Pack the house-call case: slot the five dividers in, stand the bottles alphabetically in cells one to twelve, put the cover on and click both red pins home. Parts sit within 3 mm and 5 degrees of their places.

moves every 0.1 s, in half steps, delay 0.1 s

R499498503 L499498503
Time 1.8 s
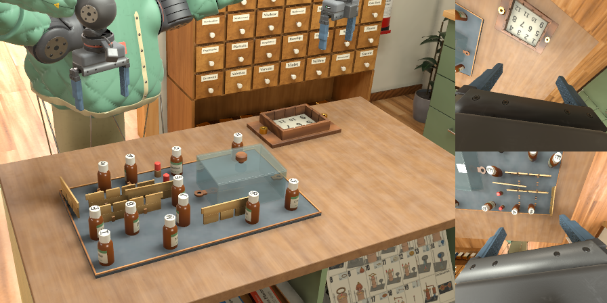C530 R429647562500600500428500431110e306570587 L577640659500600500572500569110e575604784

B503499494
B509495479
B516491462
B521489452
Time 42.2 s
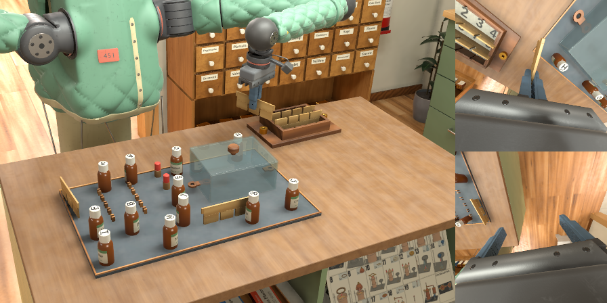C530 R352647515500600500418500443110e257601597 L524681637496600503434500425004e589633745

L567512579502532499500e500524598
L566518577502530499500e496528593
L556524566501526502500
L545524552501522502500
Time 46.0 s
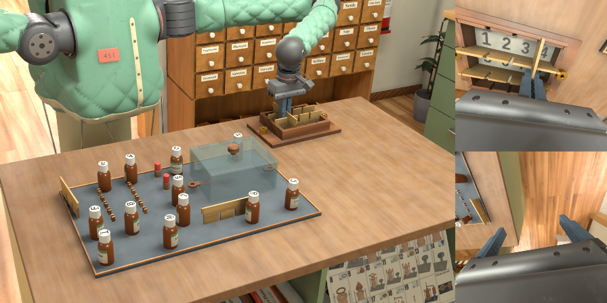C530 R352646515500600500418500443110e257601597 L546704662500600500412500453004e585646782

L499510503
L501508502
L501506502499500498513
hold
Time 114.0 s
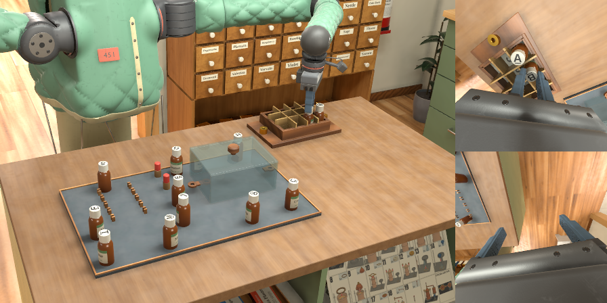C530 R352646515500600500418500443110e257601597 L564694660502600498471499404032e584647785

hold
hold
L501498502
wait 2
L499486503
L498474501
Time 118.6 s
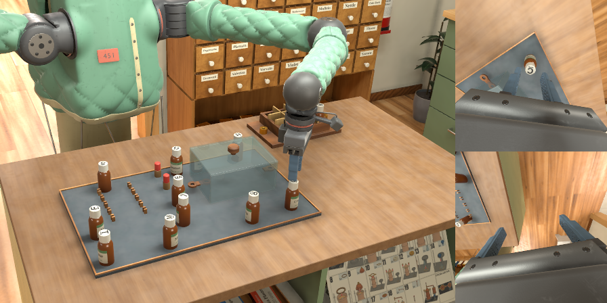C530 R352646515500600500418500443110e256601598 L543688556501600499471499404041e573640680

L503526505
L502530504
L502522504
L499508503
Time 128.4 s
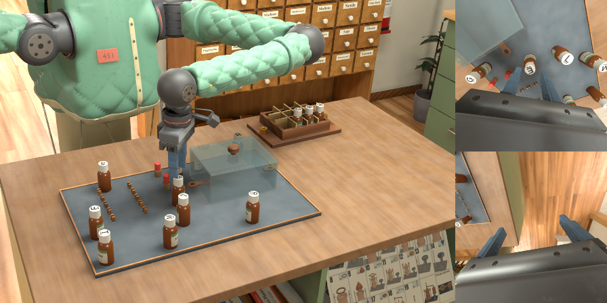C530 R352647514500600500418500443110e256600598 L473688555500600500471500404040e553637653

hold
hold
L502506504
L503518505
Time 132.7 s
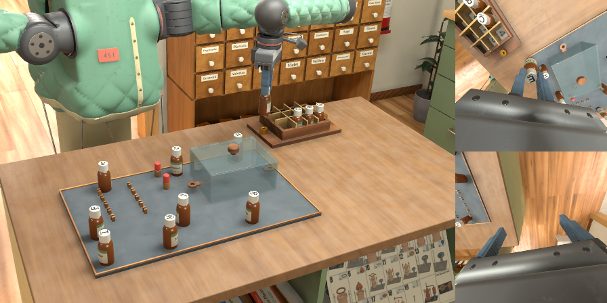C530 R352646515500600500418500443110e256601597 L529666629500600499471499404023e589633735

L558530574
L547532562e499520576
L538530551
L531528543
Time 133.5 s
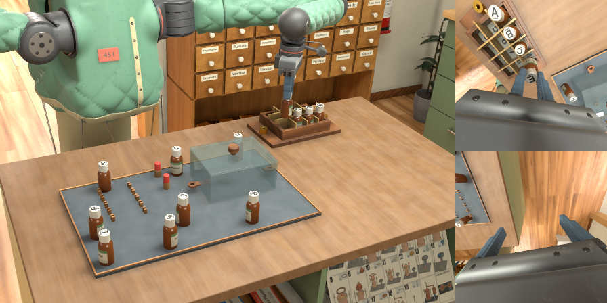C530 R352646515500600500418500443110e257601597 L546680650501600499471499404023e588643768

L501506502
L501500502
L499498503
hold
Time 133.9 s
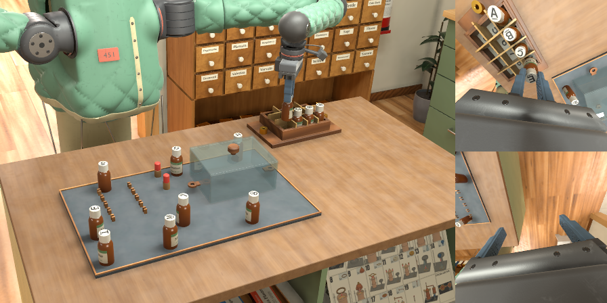C530 R352647514500600500418500443110e257601597 L546681650501600499471499404023e588643768

hold
L502504504
L502514504
L502526504
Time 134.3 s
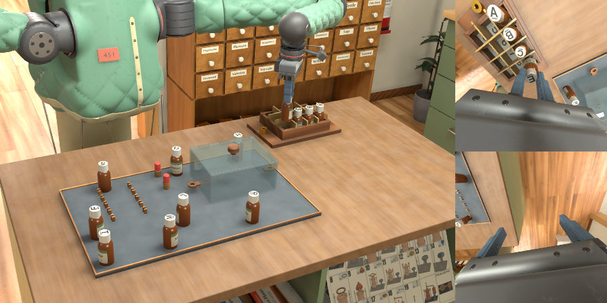C530 R352647515500600500418500443110e257601597 L546683650501600499471499404023e588644769

L502538504
L502544504
L499544503
L499532503e501504497
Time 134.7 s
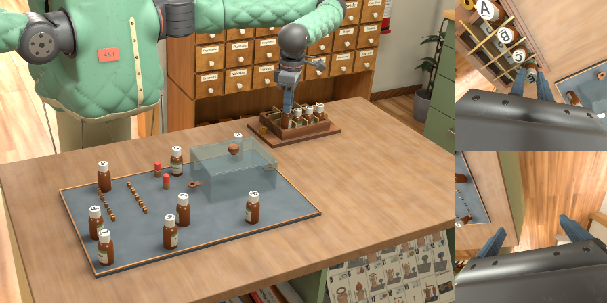C530 R352646515500600500418500443110e257601597 L546690650501600499471499404023e588646769

L499520503500500500510
L501506502500500500508
hold
hold
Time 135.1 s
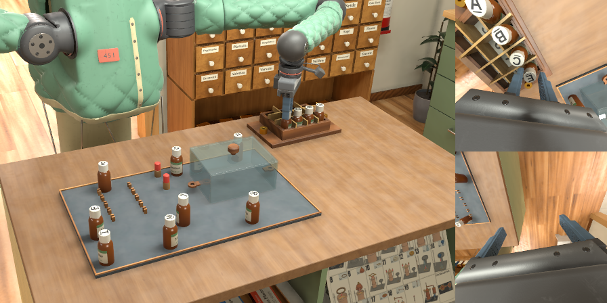C530 R352646515500600500418500443110e257601597 L546695650501600499471500404031e588647769

hold
hold
hold
L499486503
L499472503
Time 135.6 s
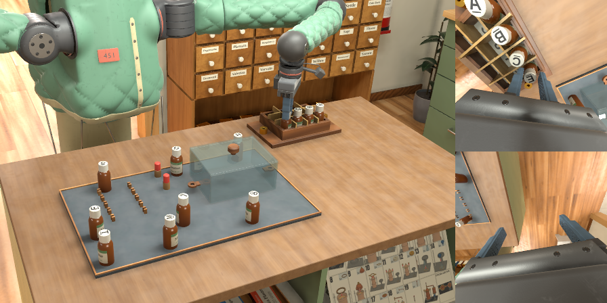C530 R352646515500600500418500443110e257601597 L546695650501600499471500404031e588646769

L496460497
L489456490498500501509
L478462477
L468468466
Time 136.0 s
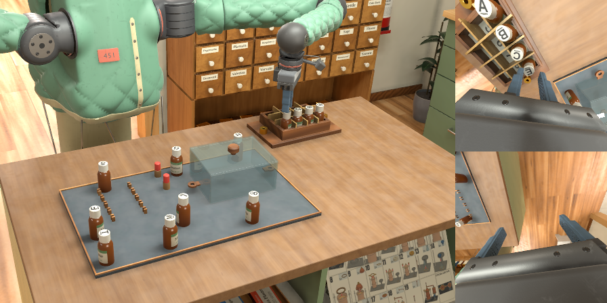C530 R352646515500600500418500443110e257601597 L545687648501600499471499404031e589644765

L461462461
L456454454
L446462442e502472402
L433476430
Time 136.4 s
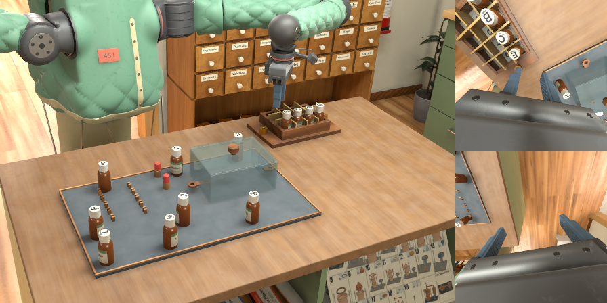C530 R352647514500600500418500443110e257601597 L536678638501600499471499404040e590640749

L427486422
L425494418
L426498420
L425498421e476488376
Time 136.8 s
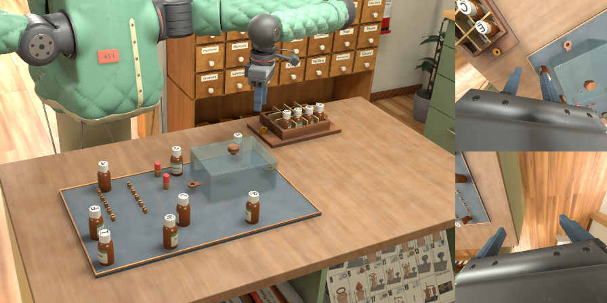C530 R352647514500600500418500443110e257601597 L520676621501600499471499404040e588637723

L425498421e471486379
L425496421500500500500
L426496420
L425498418
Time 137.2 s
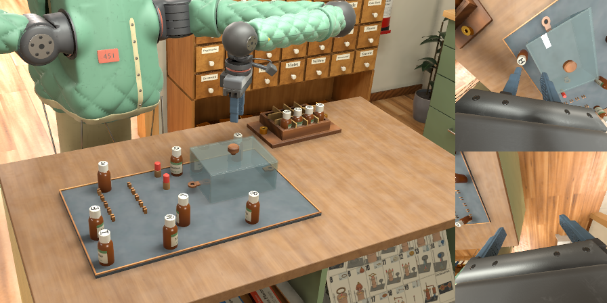C530 R352646515500600500418500443110e257601598 L503676603501600500471500404040e581634698

L427498422e454496394
L427496422e448492396
L426496420e441494395
L425498421e439500400
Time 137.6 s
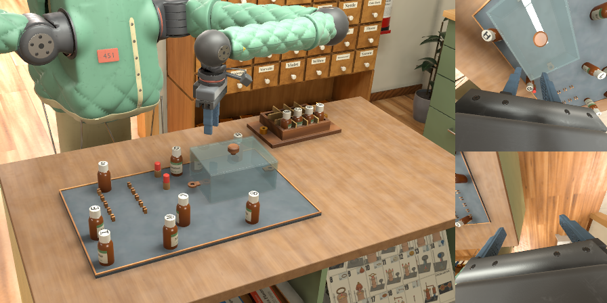C530 R352646514500600500418500443110e256601598 L488676585501600500471500404040e570632676

L424496419498500501500e433500401
L425496418e428500404
L425498418e426502409
L427498422e424504414
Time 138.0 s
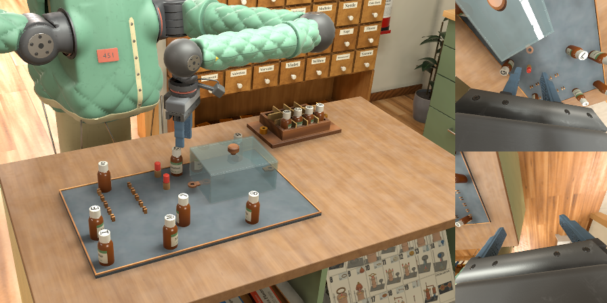C530 R352647514500600500418500443110e257601598 L471676567501600500471500404040e555631656

L427498422e418504415
L426500420e411508416
L425502418e406508419
L426504420e405506426
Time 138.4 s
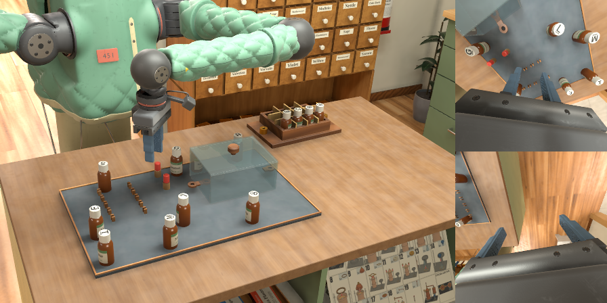C530 R352646514500600500418500443110e257600598 L455677549501600500471500404040e538631640

L427510422e402512429
L432516426e403516436
L441522437
L455522448
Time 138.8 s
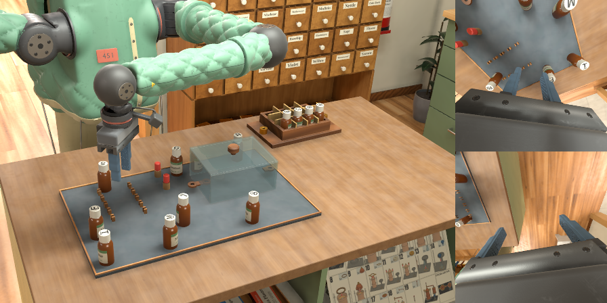C530 R352647514500600500418500443110e257600598 L439680532501600500471500404040e519632627

L462520458
L467518463
L474518473
L483518484
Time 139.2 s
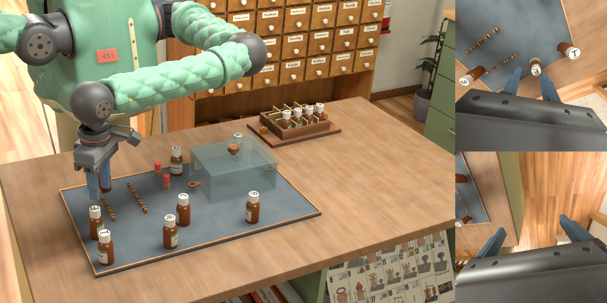C530 R352646515500600500418500443110e257600598 L432685523500600500471500404040e510635623

L493514495
L500508500
hold
hold
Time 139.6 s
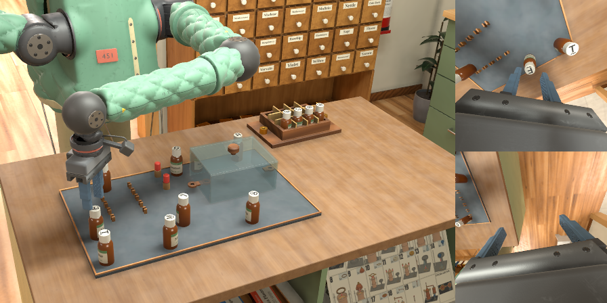C530 R352646515500600500418500443110e257600598 L429688520501600499471500404040e507638621

hold
hold
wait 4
L501504506e485508492
L501516506e488512494
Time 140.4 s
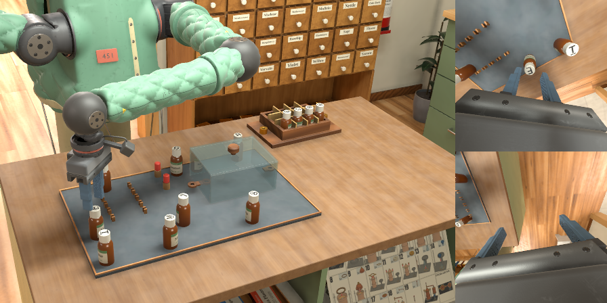C530 R352646515500600500418500443110e257600598 L429689520501600499471499404040e507637621

L501526506e488520493
L500528504e488526494
L502520504e484524490
L501510502e486518493
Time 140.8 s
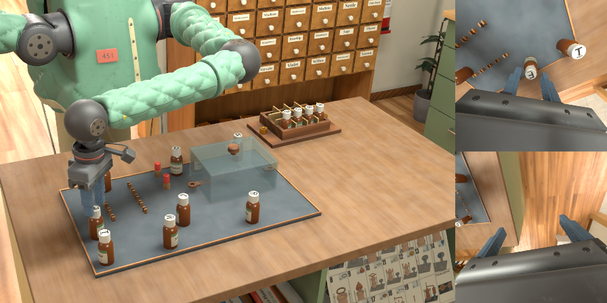C530 R352647514500600500418500443110e257600598 L429694521500600499471499404040e508640621

Le483508493
L500498504
hold
L499496503500500500460
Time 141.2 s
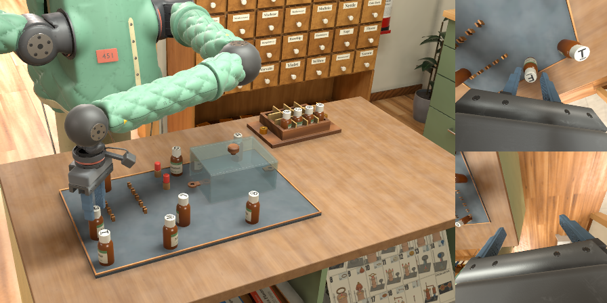C530 R352646515500600500418500443110e257600598 L430695521501600499471499404040e508640621

hold
hold
hold
hold
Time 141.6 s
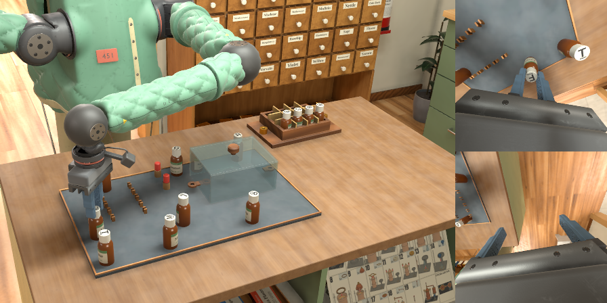C530 R352646514500600500418500443110e257600598 L429695521501600499471499404023e508640621

hold
L503486505
L505472506
L508458512
L514450520
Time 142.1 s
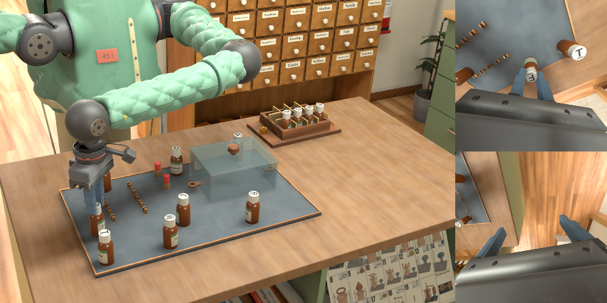C530 R352647514500600500418500443110e257600598 L430691522501600499471499404023e509638622

L522446527
L530444535
L537440545e534474521
L546432554e545468529
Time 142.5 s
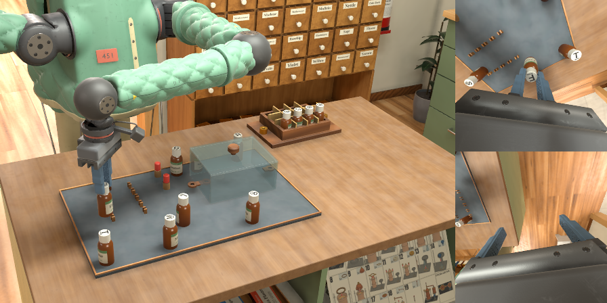C530 R352647514500600500418500443110e257600598 L436680528501600499471499404023e518632627

L554436563e555476536
L563446572e565484544
L568458578e570490549
L572468581e572496554
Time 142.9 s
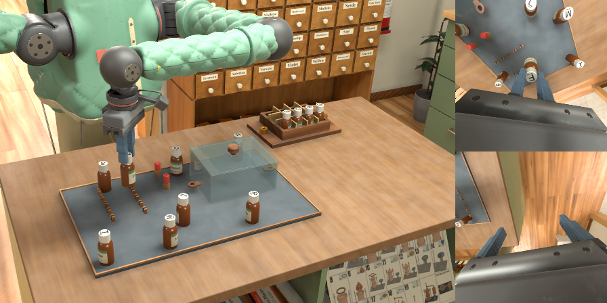C530 R352646515500600500418500443110e257600598 L447669541501600499471499404023e529627634

L573478583e571502557
L575486584e571504561
L576490586e572506568
L577492587e568510569
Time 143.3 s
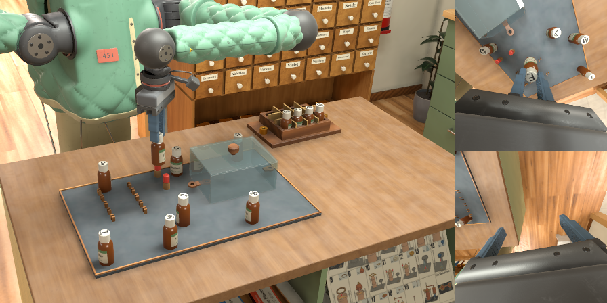C530 R352646514500600500418500443110e256600598 L465665560501600499471499404023e551625653

L574494586e565512571
L577496587e562512575
L577498587e560512580
L576498586e557514582
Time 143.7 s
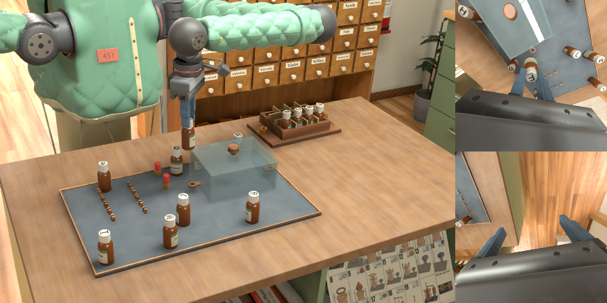C530 R352646515500600500418500443110e256601598 L482665579501600499471499404023e566627672

L575496584e554514585
L574498585e547514584
L577500587e547516593
L576498586e542518593
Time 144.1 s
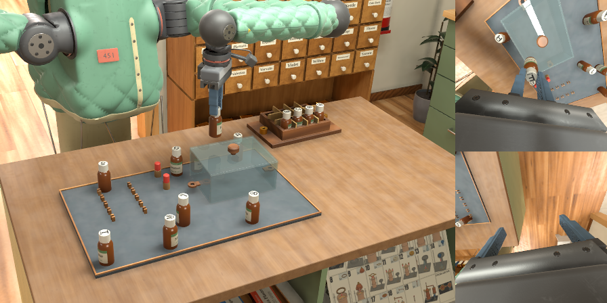C530 R352646515500600500418500443110e256601598 L498665596501600499471499404023e578629693

L577498587e538514599
L576498586
L575498584
L575496584
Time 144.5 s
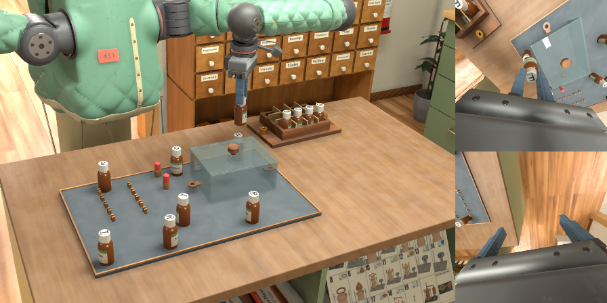C530 R352646515500600500418500443110e256601598 L512665612501600499471499404023e585631711

L574498586e519514606
L577498587e514512609
L576498586e509514607
L576498586e505520608
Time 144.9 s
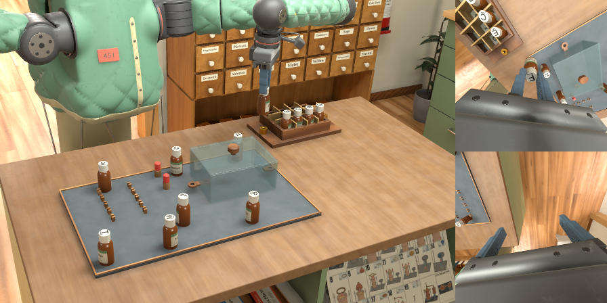C530 R352646515500600500418500443110e256601597 L531665633501600499471499404023e590635742

L574498585e499518605
L574498585e494516603
L574500585e490520604
L575504584e485518603
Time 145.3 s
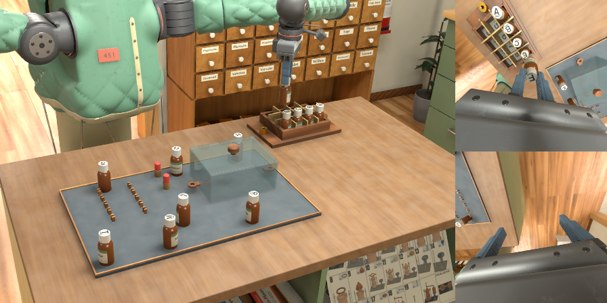C530 R352646515500600500418500443110e256601597 L547665651500600499471499404023e588639767

L571516579
L566526573
L553530561
L544528550
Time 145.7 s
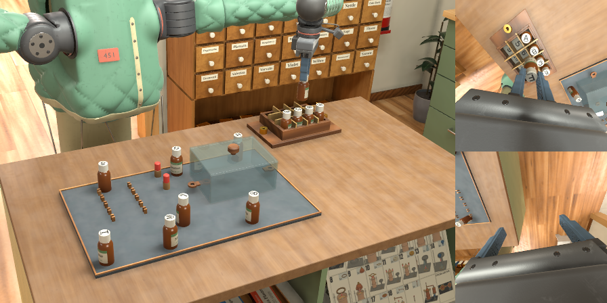C530 R352646515500600500418500443110e257601597 L560670665500600499471499404023e585642783

L535526541499500498500
L531526536
L518528524
L510528511
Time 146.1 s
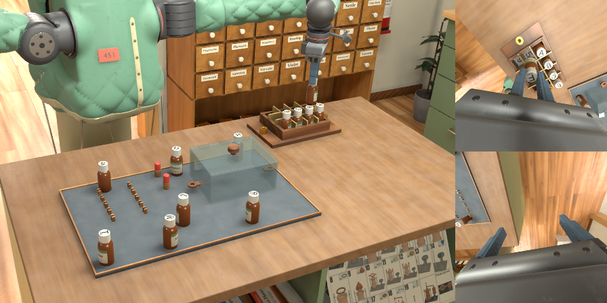C530 R352646515500600500418500443110e257601597 L567677673501600499471499404023e580646797

L502520504
L499510503
hold
hold
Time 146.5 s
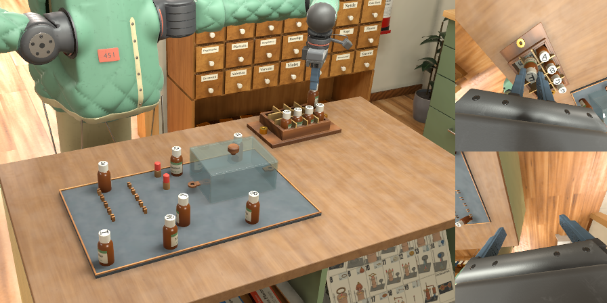C530 R353646515500600500418500443110e257601597 L568680673501600499471499404023e580647798

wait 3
L498498501
hold
L498498501
hold
hold
